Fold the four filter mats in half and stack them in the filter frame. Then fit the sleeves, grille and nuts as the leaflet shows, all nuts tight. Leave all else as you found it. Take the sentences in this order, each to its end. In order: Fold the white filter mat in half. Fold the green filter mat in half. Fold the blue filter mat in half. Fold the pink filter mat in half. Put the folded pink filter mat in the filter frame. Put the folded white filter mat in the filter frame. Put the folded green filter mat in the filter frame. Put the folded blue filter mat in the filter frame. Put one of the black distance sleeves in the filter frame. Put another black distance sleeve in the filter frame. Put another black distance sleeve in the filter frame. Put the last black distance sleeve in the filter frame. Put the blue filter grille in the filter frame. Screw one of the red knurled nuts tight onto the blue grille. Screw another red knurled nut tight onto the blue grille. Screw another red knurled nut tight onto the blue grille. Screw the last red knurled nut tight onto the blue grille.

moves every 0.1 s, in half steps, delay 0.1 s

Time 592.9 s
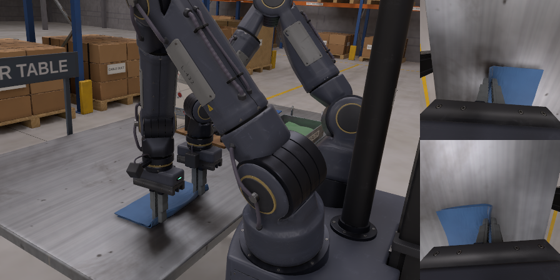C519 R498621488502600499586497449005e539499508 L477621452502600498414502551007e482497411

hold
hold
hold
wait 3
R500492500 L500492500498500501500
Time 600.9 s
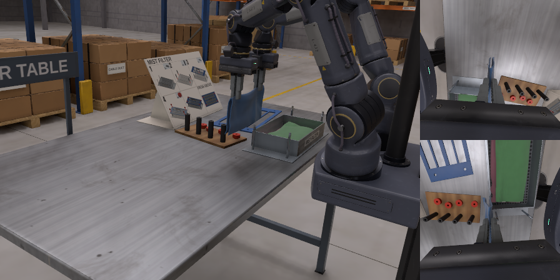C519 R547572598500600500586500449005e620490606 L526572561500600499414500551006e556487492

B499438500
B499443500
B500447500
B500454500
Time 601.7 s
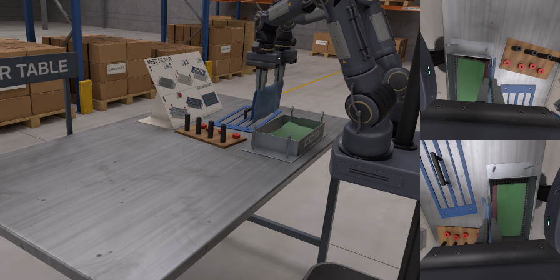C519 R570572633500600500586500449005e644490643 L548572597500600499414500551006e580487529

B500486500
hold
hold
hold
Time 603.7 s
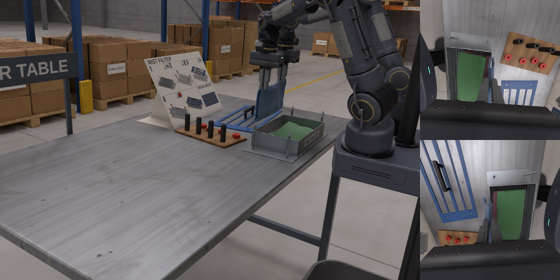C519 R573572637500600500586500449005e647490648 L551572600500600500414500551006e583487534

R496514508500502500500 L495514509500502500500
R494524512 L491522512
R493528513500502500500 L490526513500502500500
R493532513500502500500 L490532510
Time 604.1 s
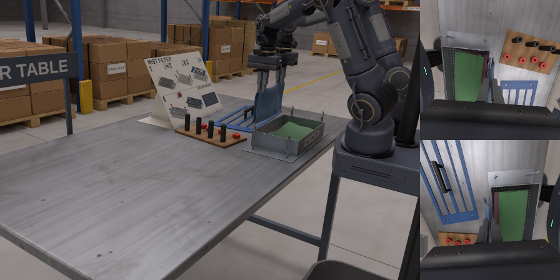C519 R572576638500600500585500448005e645491649 L549575603500600499415500552006e582489536

R491534512 L490534510
R492536509 L491536507
R491536505 L491536507
R494534502 L494536502
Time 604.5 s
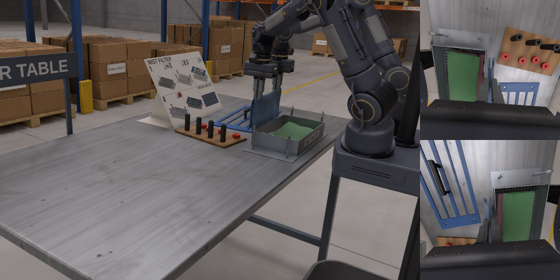C519 R569583641500600500585500447005e641493650 L547583605500600499415500553006e578491540

R498532501 L498534501
R503528500 L502528499
R504522499 L503520498
R503512498 L503512498
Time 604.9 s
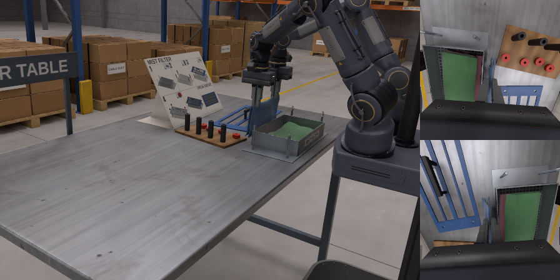C519 R569590641500600500585500447005e638495651 L546590605500600499415500553006e575493543

R502504499 L502504499500502500500
hold
L503498500
hold
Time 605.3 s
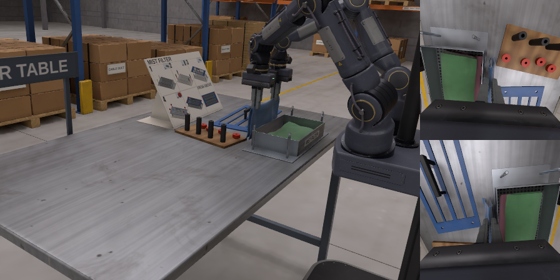C519 R569591641500600500585500447005e638495651 L546591605500600499415500553006e575493543

hold
hold
L503498500
hold
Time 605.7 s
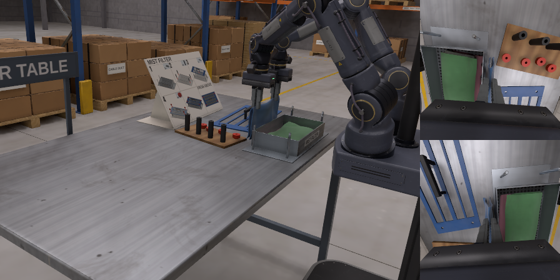C519 R569591641500600500585500447005e638495651 L546591605500600499415500553006e575493543

hold
hold
hold
hold
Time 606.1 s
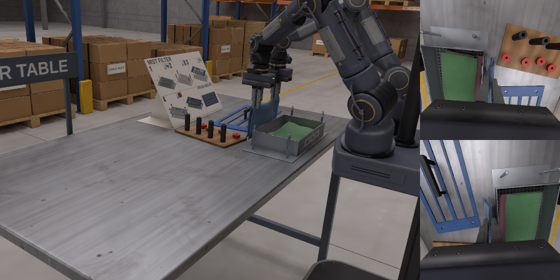C519 R569591641500600500585500447005e638495651 L546591605500600499415500553006e575493543

hold
hold
hold
hold
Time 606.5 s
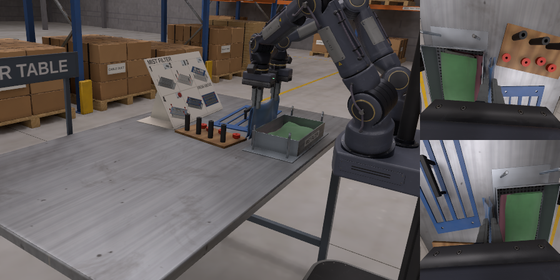C519 R569591641500600500585500447005e638495651 L546591605500600499415500553006e575493543

hold
hold
hold
R506500498501502502500 L505500496501500502500
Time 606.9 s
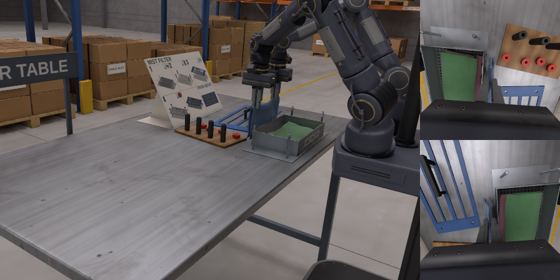C519 R569591641500600500585500447005e638495651 L546591605500600499415500553006e575493543

R509502495502502503500 L508502494502500503500
R511504494502500506500 L509504493504500505500
R509504493502500506500 L509504493504500505500
R509504493502500506500 L511504494504500505500
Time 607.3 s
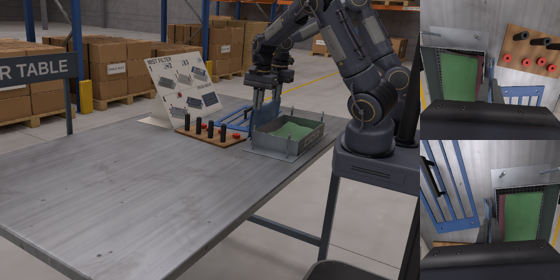C519 R570592640497600501585503447005e639495651 L548592604498600501415497553006e576493542

R512504493504500505500 L512506493504500505500
R514506492504500505500 L513506490504500505500
R514506492504500505500 L513506490504500505500
R515506490504500505500 L515506490504500505500
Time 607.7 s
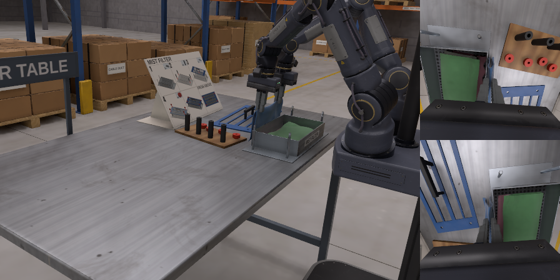C519 R572593639494600503584507447005e641493650 L550593603494600504416493553006e578491540

R515508490503500508500 L517508492505500506500
R517510489503500508500 L517508489505500506500
R517510489503500508500 L517510489503500508500
R517508489505500506500 L517510489502500506495
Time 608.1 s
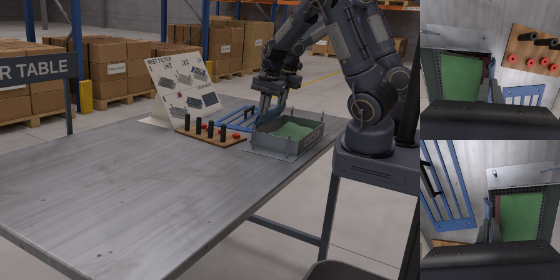C519 R575595637490599506584512447005e643491648 L553595601490599507416488553006e580490538

R517510489505500506500 L518510491504500505500
R519510488505500506500 L519510488505498506500
R521512488502500506500 L519512488503500508500
R521512488503500508500 L520512487503500508500
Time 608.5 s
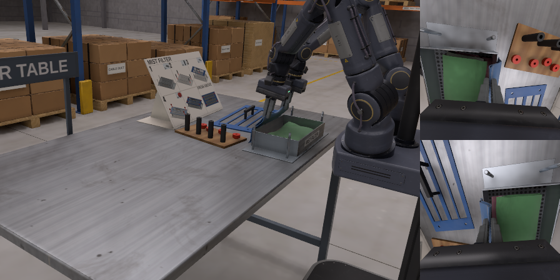C519 R579598635485599509583517448005e645490646 L556598599486599510416483552004e582488537

R520510490505500506500 L520510490503500508500
R519510488505500506490 L520510487505500506500
R520510487505500506500 L521510488505500506500
R521512488505500506500 L520510487505500506500
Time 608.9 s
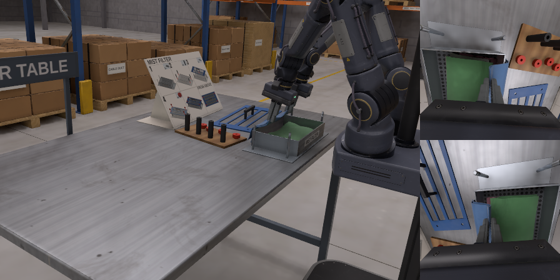C519 R583600632481597512582523448005e647488643 L560600596481597512417478552004e585487537

R521510488505500506500 L521510488503500508500
R520510487503500508500 L520510487503500508500
R520508487502500506500 L521510488505500506500
R523508487504500505500 L520508487504500505500
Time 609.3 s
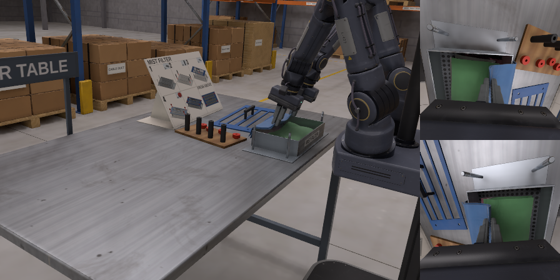C519 R587603630476596515581528449004e647486640 L564603594476596515419472551004e588485537

R523508487504500505500 L521508488502500503500
R520508487 L521508488502500503500
R519508488502500503500 L521508488501500504500
R519510488504500505500 L520508487502500506500
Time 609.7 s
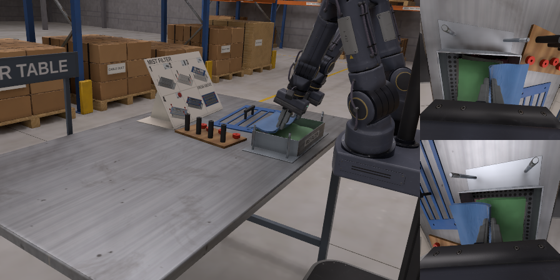C519 R591604627474595516580531449004e648485636 L568605591474595517419469550004e591484538

R519510488 L519510488
R517508489501500504500 L517510489502500503500
R515508490501500504500 L515510490502500503500
R517510492502500503500 L515508490502500503500
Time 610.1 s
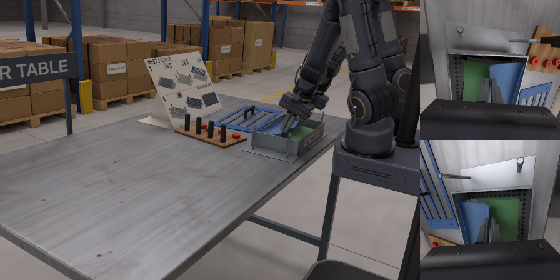C519 R594607625471594518579534450004e648484632 L572607589472594518420466550004e593484540

R517510492 L515508490502500503500
R514510492502500503500 L514508492
R511508491 L515510493501500502500
R512508493 L512510493502500503500
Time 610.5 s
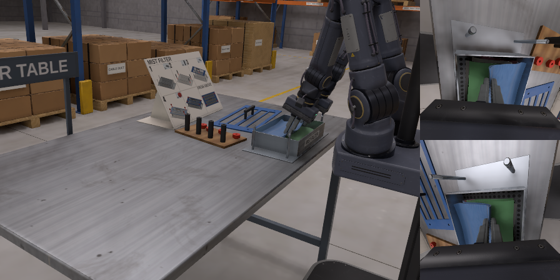C519 R597609623469593519579536450004e646484627 L574609587470593519421464549004e595483542

R511508494501500502500 L511508494
R509508495 L509506495
R508506494501500502500 L508506497
R508504497501500502500 L505504496e504500512
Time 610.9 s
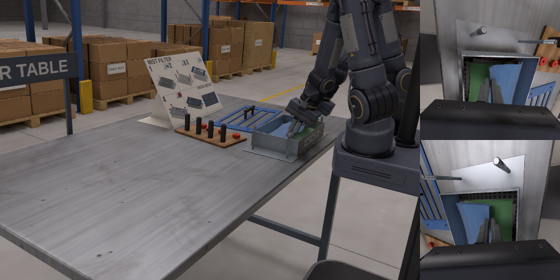C519 R599611622469593520579537450004e645484624 L576611586469593520421463549004e595484545

L503500498e506500508
L503498500500500503500e502500503
Le500502500
hold
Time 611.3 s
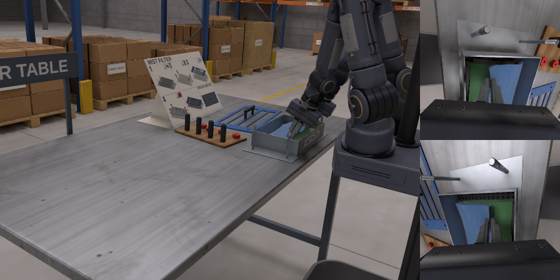C519 R599611622468593520578537450004e644484622 L577611586468593520421462549004e596484547

L502498499
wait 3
L500500497
hold
hold
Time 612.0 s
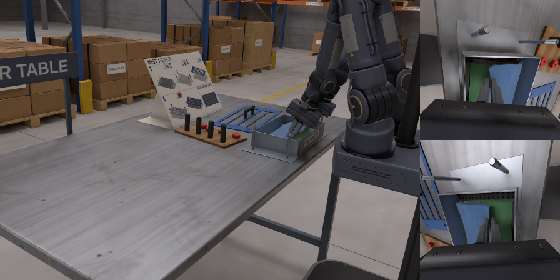C519 R599611622468593520578537450004e645484622 L577611586468593520422462549004e596484547

hold
R500498500500500500510 L500496500500498500510
R500498500500500500516 L500496500500498500516
L503496500499500498500
